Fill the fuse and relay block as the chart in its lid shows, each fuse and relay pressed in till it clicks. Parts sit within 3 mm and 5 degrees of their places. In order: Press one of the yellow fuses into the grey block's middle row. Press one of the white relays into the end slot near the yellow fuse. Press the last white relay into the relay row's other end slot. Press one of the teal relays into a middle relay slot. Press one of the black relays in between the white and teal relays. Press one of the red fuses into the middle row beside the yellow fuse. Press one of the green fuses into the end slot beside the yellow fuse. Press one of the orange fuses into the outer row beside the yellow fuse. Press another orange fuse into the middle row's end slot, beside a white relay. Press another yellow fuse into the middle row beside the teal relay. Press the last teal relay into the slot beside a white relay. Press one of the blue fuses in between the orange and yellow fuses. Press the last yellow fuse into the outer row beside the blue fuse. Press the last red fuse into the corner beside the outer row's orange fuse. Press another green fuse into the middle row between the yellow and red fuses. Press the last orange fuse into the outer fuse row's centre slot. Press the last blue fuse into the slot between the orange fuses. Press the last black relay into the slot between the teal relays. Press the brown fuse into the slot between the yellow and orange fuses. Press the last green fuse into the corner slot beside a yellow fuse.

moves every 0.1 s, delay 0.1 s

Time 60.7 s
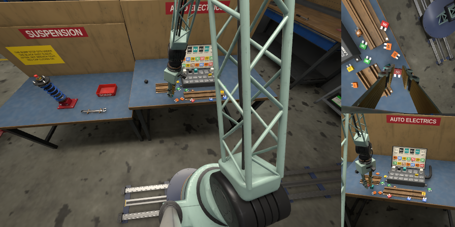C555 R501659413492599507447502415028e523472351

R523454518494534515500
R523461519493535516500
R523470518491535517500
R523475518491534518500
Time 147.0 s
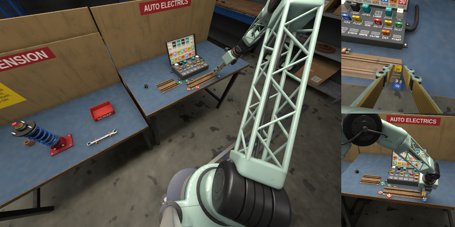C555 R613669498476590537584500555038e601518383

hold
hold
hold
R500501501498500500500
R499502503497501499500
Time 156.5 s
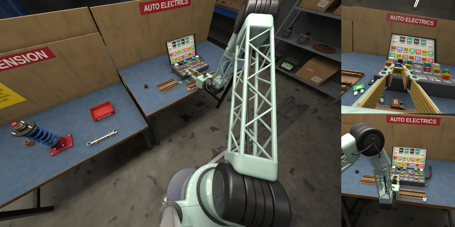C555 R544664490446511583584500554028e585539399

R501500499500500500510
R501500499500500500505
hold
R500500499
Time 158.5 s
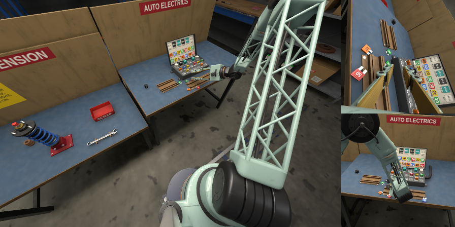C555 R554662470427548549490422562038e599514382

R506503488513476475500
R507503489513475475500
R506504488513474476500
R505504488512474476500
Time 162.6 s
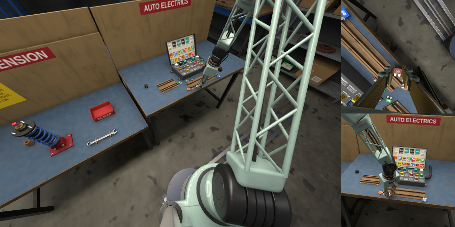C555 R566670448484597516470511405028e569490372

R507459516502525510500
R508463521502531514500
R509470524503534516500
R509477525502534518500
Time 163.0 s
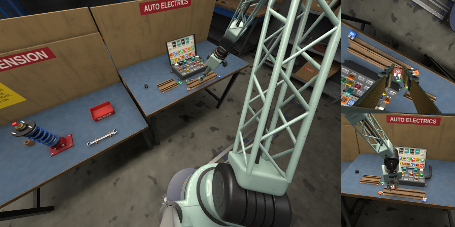C555 R569654456479594526435506424028e572482364

R509480524502534520500
R509484525501534521500
R509486525501533522500
R509488525500532523500
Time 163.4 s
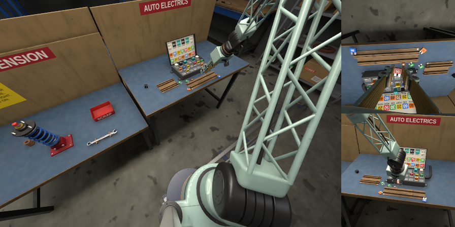C555 R573646466470587539408484465028e578481361

R509489526499531524500
R509491526498530526500
R509492525498529527500
R509494525498528528500
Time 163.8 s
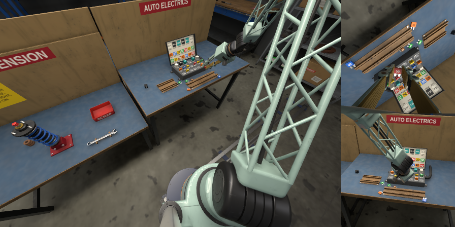C555 R577642476462576552413451509028e585484362

R509495525497527529500
R509496526496526530500
R510497525495525531500
R509499525495523531500
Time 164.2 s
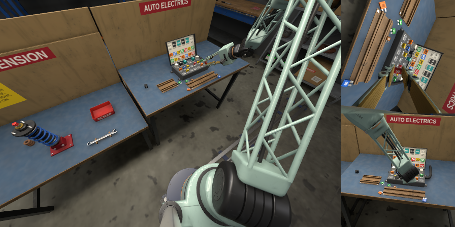C555 R580639487455563563451423541028e592491366

R509501525494522532500
R509501525494521533500
R509503524494519534500
R509505525493517535500
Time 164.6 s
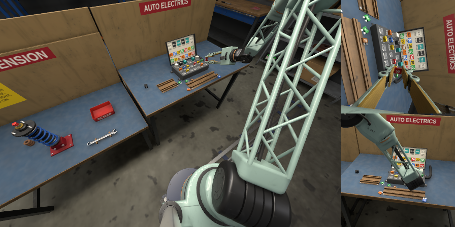C555 R584639497450548572504418557028e599500372

R509507525493516536500
R509508525493515536500
R509511524493514537500
R508515524492512537500
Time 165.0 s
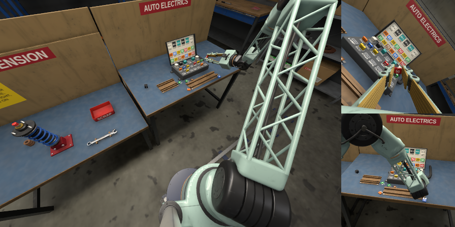C555 R588641508447531579555442560028e606515379

R508520524492510537500
R508527523493508535500
R508533520494506531500
R505535513496504522500
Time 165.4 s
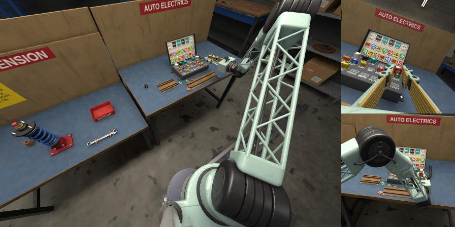C555 R592650518445514582581486557028e611536388

R502531506498503512500
R500518501
R499507500
hold
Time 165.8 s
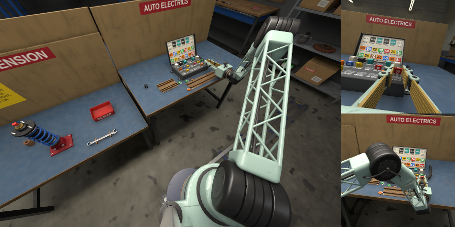C555 R593660520446507584584501554028e613553393

R500501500499500500500
hold
hold
R500502501
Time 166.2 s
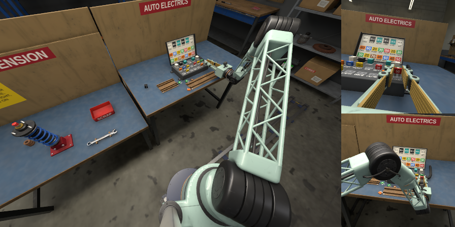C555 R592660520446507584584501554028e613553393

R500504501
R500505500
R500504500
R500505500
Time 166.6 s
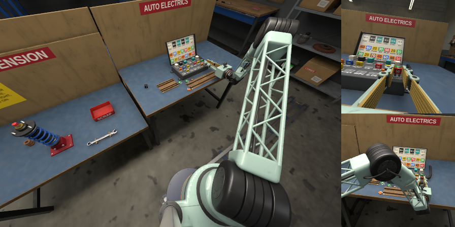C555 R593661520446507584584501554028e613554394

R500506500
R500506500
hold
hold
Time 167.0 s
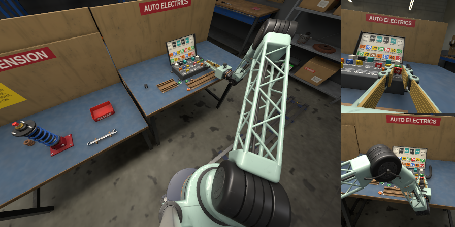C555 R593662520446507584584501554028e614555394

hold
R500505500
R500509500499500499500
R500514500498500499500
R500516501497500498500
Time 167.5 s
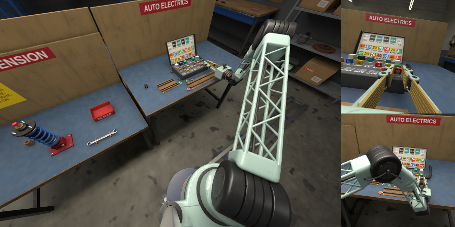C555 R593663521446507584584501554028e614556395

R500515501
hold
R500508501498500499500
R500503500499500500500
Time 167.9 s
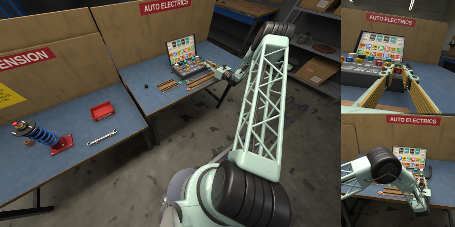C555 R593664521446506584584500554028e614558395

R500502500
R500501501
hold
hold
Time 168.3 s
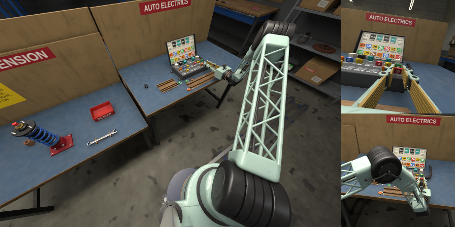C555 R593664520446507584584500554028e614557395

R500502500499500500510
R500501500499500500505
hold
hold
hold
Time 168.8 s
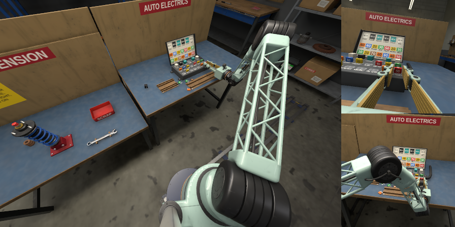C555 R592665520446507584584501554033e613557395

hold
R502499498
R505497493
R504491489500498498500
R498484486501495495500
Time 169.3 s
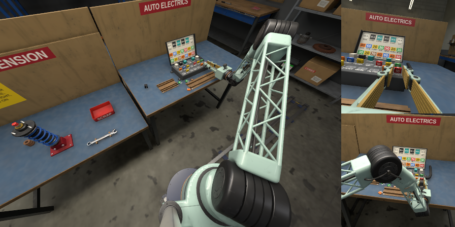C555 R594664518446508584584501554033e614556394

R488481484501490490500
R481481481502485485500
R475484479502481481510
R473487478502478479500
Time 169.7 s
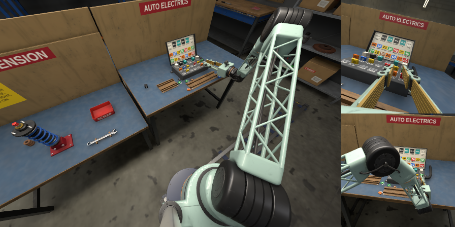C555 R588656511436515575574486566033e615545390

R471489478502477478500
R470492478502477478500
R469493479501478478500
R469494480501478478500
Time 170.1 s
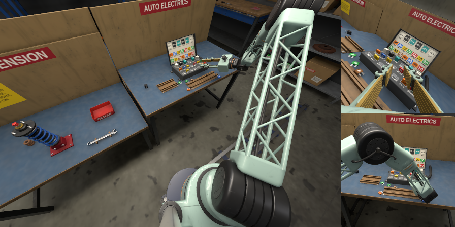C555 R575652502424535555543464583043e610533387

R469495479502478478500
R470497479502478478500
R469498480501478477500
R469499480501478477500
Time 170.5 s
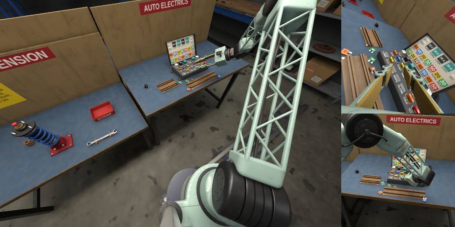C555 R563650493425557534504453588043e599521385

R469500480502478477500
R469502480502478477500
R469503481501478477500
R469504481501479477500
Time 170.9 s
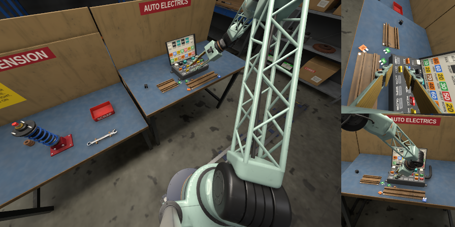C555 R550651485439578515463455581043e583510384

R469507481502479477500
R469509480502479477500
R469513480502479476500
R468517481502479476500
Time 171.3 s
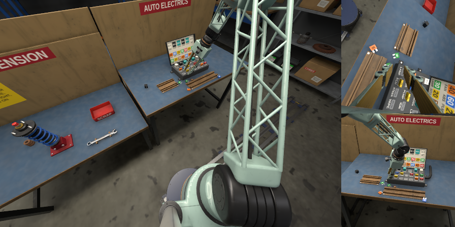C555 R537654476464593504429470564043e562502382

R469523482502480478500
R473532485501482480500
R480535488501486484500
R487533493501492490500
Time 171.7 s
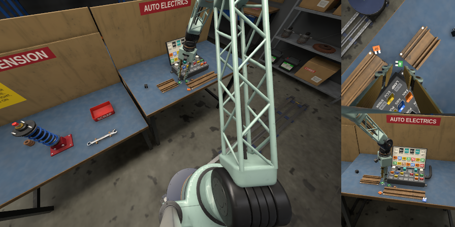C555 R525665470492600500409492540043e541501382

R495522497
R499510499500499499500
hold
hold
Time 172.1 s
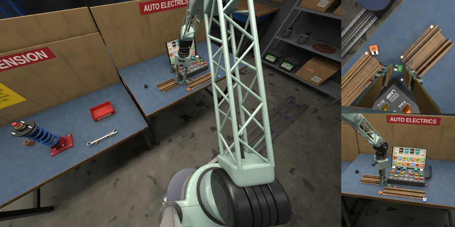C555 R523673468498600500407498536043e534505384

hold
R499505500
R499509500
R500510501
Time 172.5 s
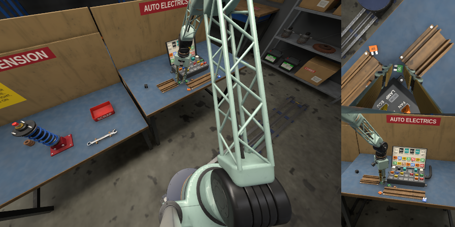C555 R523674468498600500407498536043e534506385

R500507500
hold
hold
hold
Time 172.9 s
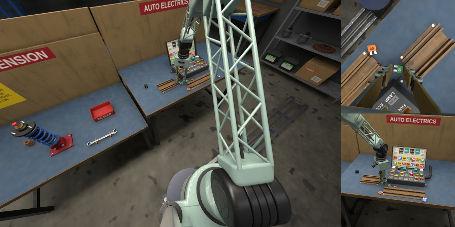C555 R523676469497600501407497536043e534507386

R500503500500500499483
hold
hold
hold
hold
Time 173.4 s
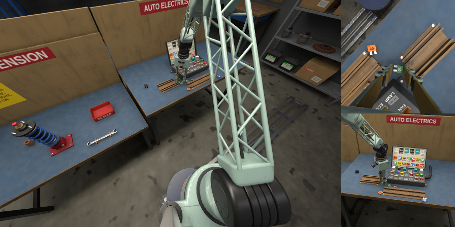C555 R523676469498600500407498536043e534507386

hold
hold
hold
hold
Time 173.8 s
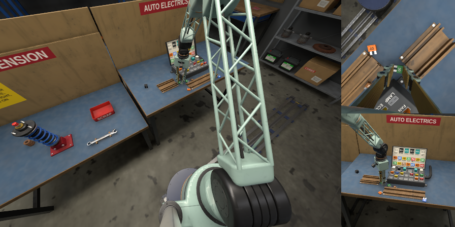C555 R523676469498600500407498536033e534508386

R500501500500500500493
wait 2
R500498500
R500493500
R500485499501500500500
R501478497502500500500
